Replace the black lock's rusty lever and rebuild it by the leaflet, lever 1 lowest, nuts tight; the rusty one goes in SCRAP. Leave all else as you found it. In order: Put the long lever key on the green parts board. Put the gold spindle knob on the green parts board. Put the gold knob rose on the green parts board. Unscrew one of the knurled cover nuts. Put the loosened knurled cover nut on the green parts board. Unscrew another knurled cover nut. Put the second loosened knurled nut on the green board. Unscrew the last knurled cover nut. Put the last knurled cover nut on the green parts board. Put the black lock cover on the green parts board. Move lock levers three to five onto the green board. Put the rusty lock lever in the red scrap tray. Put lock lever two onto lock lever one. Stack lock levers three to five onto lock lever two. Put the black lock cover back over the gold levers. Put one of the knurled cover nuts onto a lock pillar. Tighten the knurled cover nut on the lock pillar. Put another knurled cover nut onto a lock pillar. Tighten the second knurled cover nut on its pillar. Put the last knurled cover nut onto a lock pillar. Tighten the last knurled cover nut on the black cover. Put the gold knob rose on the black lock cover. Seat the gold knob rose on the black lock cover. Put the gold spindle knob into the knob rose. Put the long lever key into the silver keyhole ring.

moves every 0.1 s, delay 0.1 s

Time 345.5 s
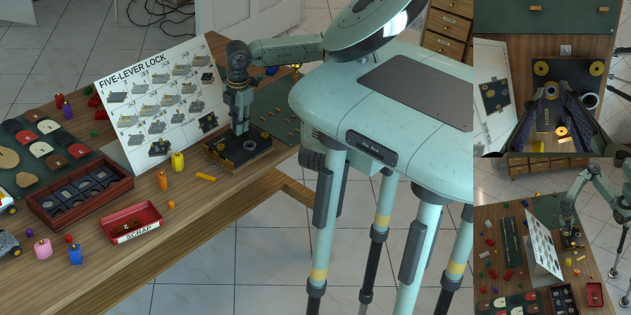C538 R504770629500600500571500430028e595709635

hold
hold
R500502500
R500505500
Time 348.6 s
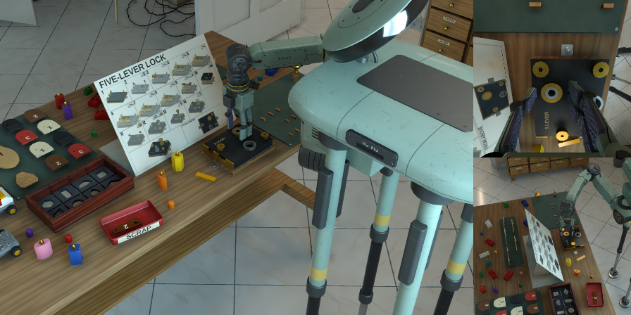C538 R504773629500600500571500430056e595710635

R500488500e500499500
R501480502
R503475506
R508477513
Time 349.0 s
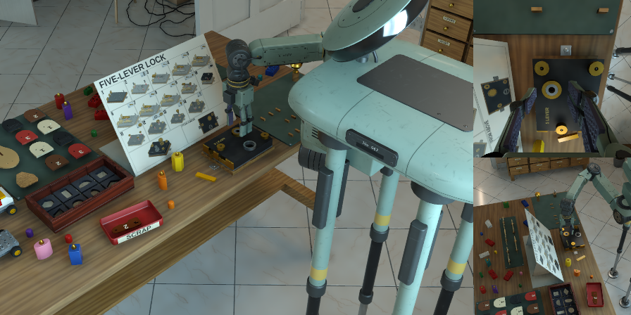C538 R504768630500600500571500430056e595709635

R513483523
R520491534
R525494545
R529496552
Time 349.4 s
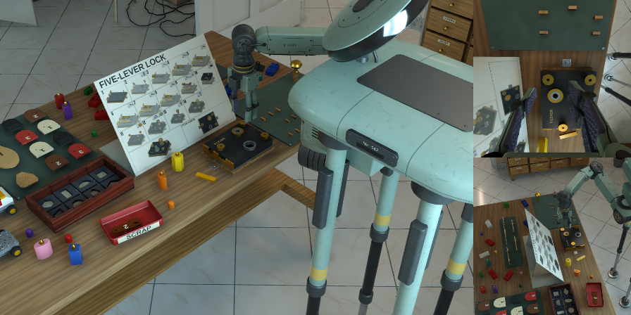C538 R509761639500600500571500430056e599708632

R531496554e514511496
R532497555
R532497556
R531497555
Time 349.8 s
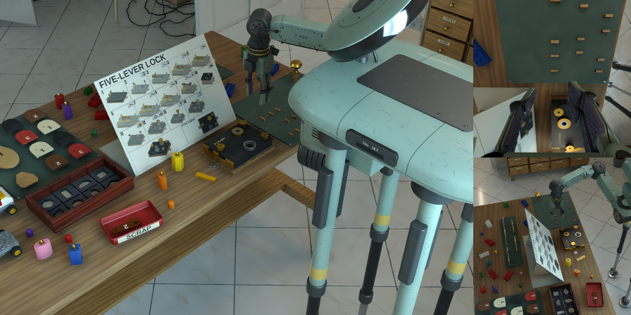C538 R521759661499600499571500430056e606712631

R531496556
R532496556
R532496556
R531496556
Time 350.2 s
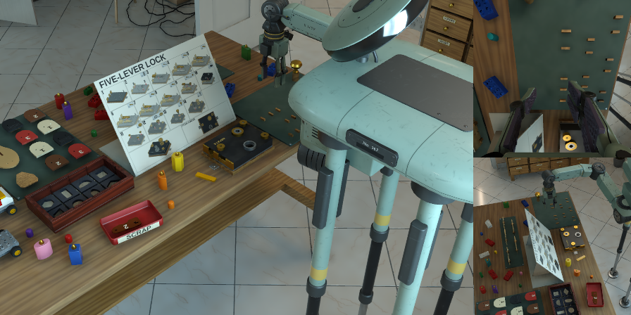C538 R534757684499600499571500430056e605714631

R531496556
R529496554
R528496552
R524498544
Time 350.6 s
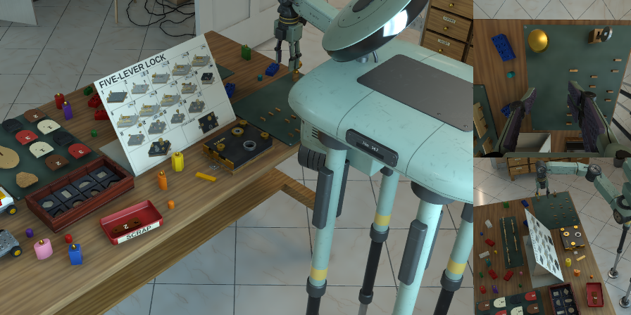C538 R547756707499600499571500430056e598714636

R520500536
R514507527
R508516518
R503524510
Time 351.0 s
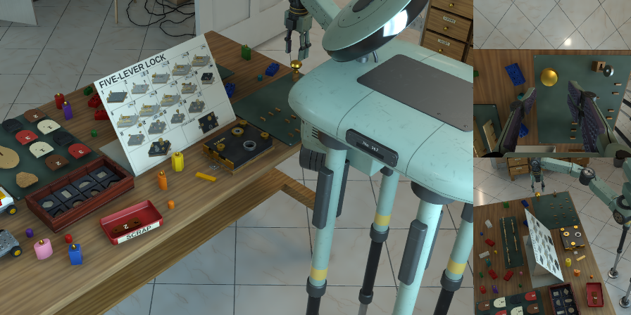C538 R555756722499600499571500430056e586715640

R500527504
R500524502
R500518500
R499510500
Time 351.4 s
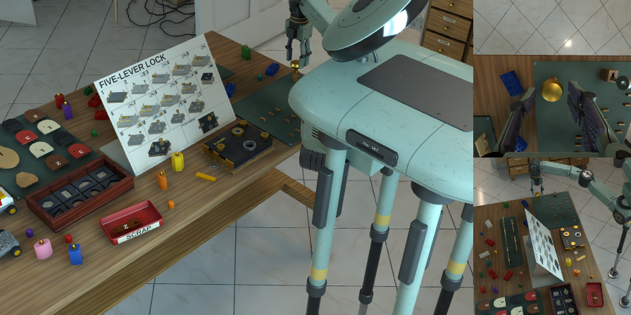C538 R556766725500600500571500430056e587720641

hold
hold
hold
R500500500500500500476
hold
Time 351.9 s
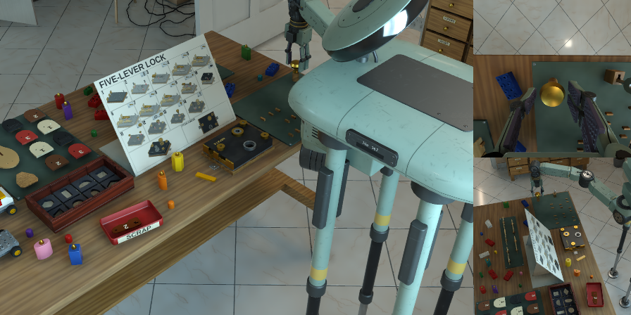C538 R556769725500600500571500430056e588722641

hold
hold
hold
hold
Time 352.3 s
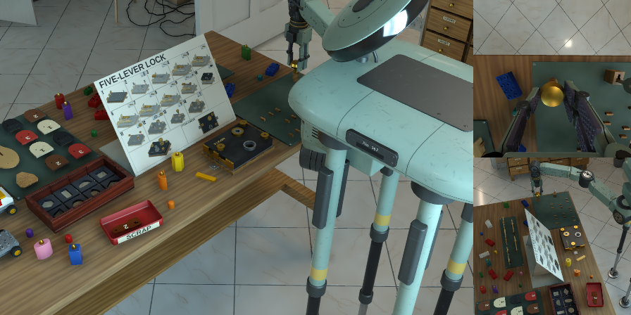C538 R556769725500600500571500430042e588722641

hold
hold
R500499500
R500491500
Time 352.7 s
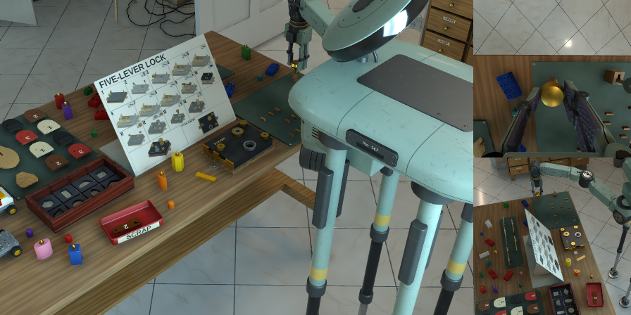C538 R556769725500600500571500430041e588722641

R500481500
R499471498
R497466496
R493471488
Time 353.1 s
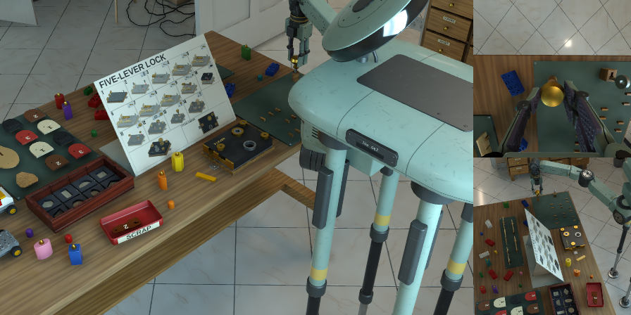C538 R556762725500600500571500430041e586718641

R487480478
R480490464
R474494453e532497486
R470497446
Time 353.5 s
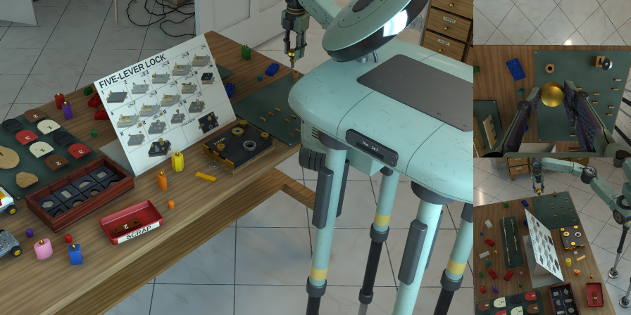C538 R551753716500600501571501430041e592713638

R467497442
R467497441
R466497440
R466497441
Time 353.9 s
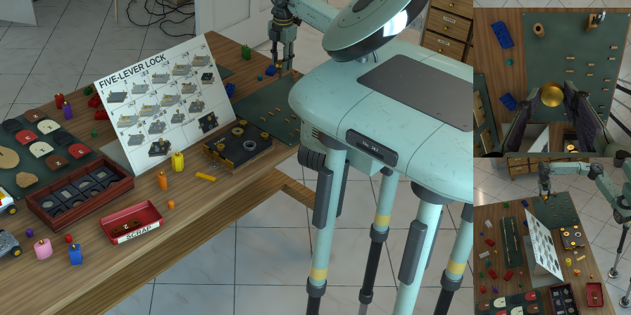C538 R538752692500600501571501430041e603711632

R466497441
R466497440e499494498
R466497441
R465497440
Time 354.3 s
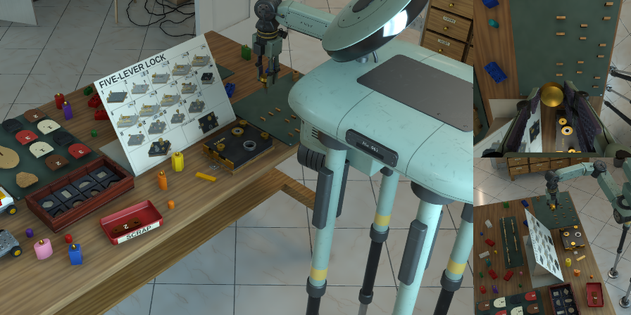C538 R525751668500600501571501430041e605708629

R466497440
R469497446
R472498451
R476499460e483493506
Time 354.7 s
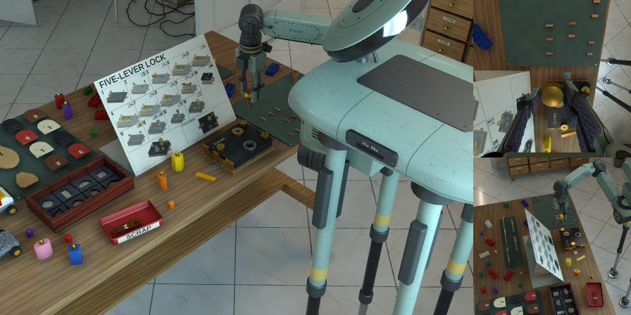C538 R511750641500600501571500430041e599701630

R482502470
R488511481
R494518490
R498519497
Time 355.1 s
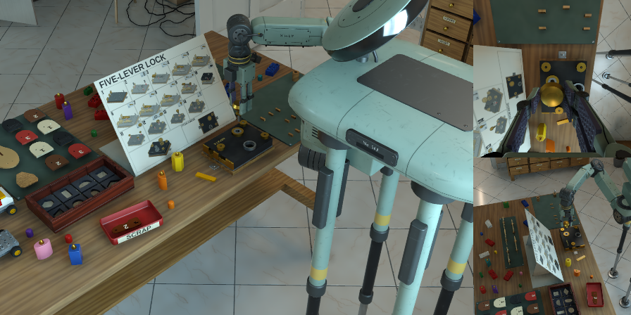C538 R505753630500600500571500430041e595701632

R499515499
R500508500
hold
hold
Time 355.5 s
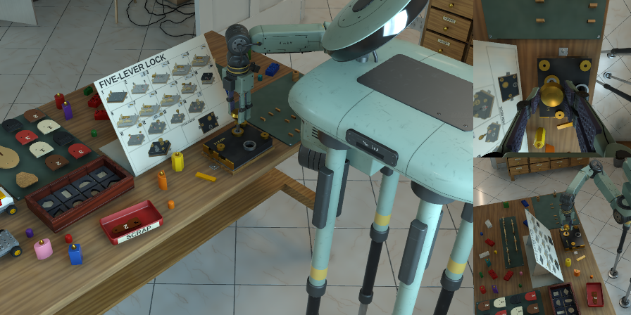C538 R504758630500600500571500430041e595703632

hold
R499505500
R499510500
R499514500
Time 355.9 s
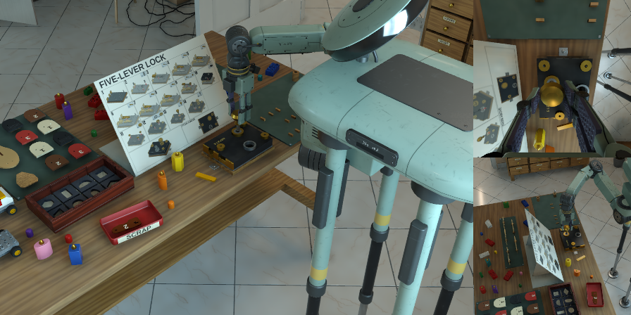C538 R504759630500600500571500430041e595703633

R500514500
R500513500
R500511500
R500506500
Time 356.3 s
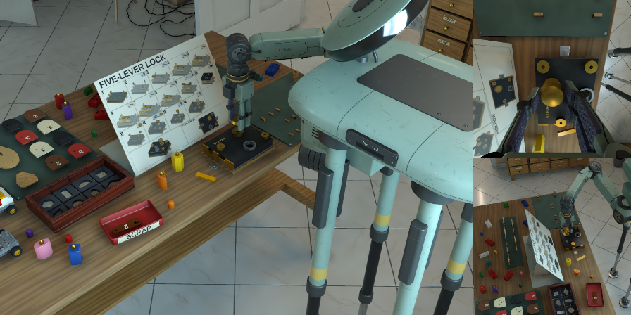C538 R504765630500600500571500430041e595705633

hold
hold
R500501500500500500510
hold
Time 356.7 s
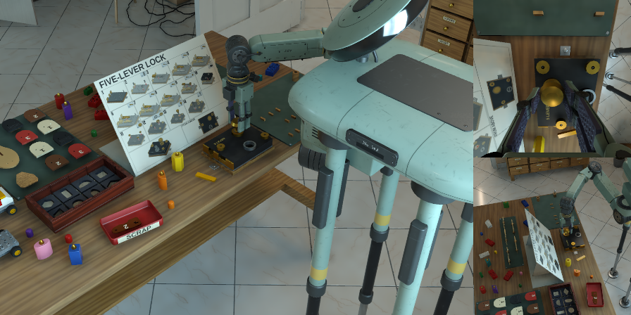C538 R504766630500600500571500430041e595705634

hold
hold
hold
hold
R500495500
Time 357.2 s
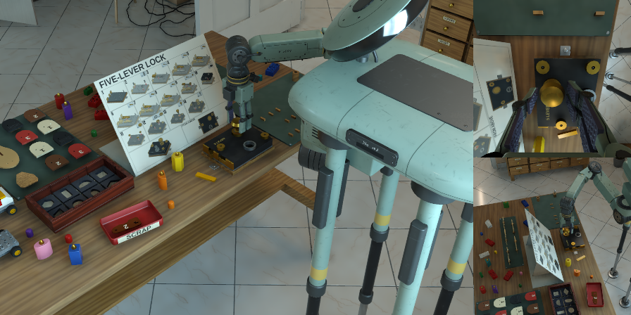C538 R504766630500600500571500430051e595706634

R500487500
R501478501
R502470502
R506470505e504493494
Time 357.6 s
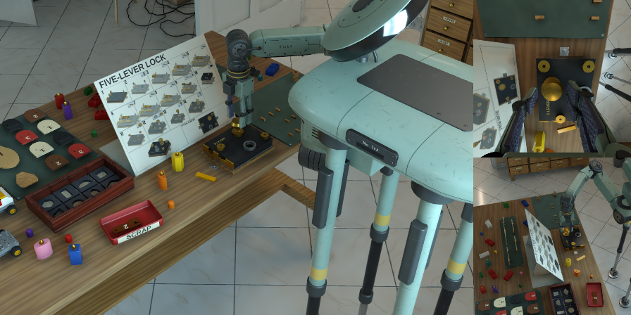C538 R505758630500600500571500430051e595702632

R513478511e510499494
R523488521e518505493
R533496530e526510490
R541501537e531514488
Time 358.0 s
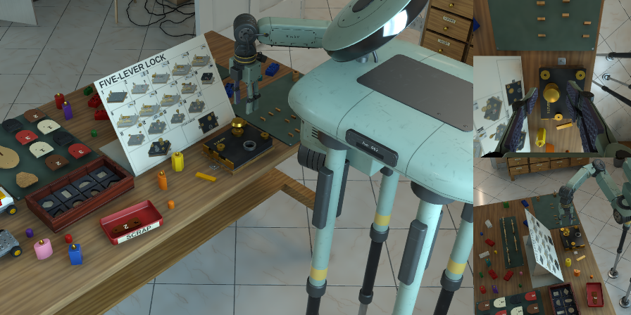C538 R511752636500600500571500430051e599702630

R545503541e531516487
R548502543e528515486
R548503543e524514487
R548503544e520512488
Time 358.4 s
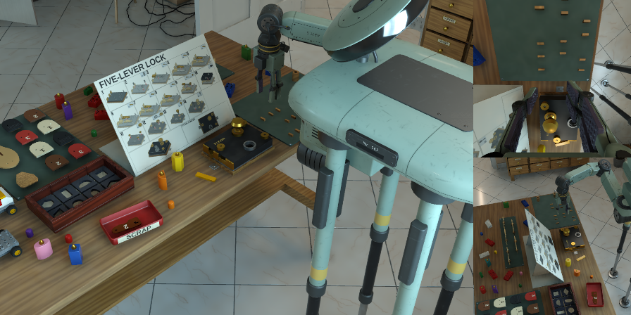C538 R530753653499600500571500430051e612709625

R548503544e516510490
R549503544e513505490
R548502543e509493489
R548502543e505493492
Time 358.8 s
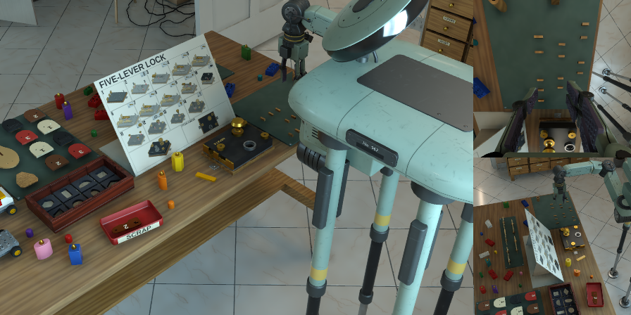C538 R549754672499600499571500430051e620713620

R548502545
R547503543
R545502542
R540503537501500499500
